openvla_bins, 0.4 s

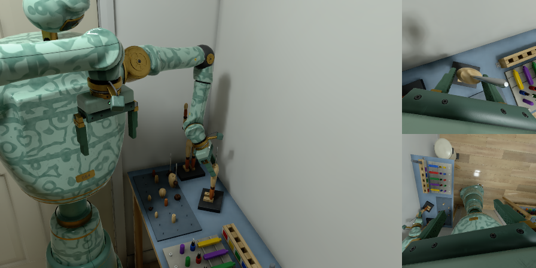R -208 15 792, -7 85 52, -74 30 -60, 110. L 56 151 1498, 41 82 39, -17 49 -86, 60. Base. Camera 1080, 7 -85 -51

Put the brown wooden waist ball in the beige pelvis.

128 128 128 128 128 128 255 116 101 112 128 118 124 140 128 128 128
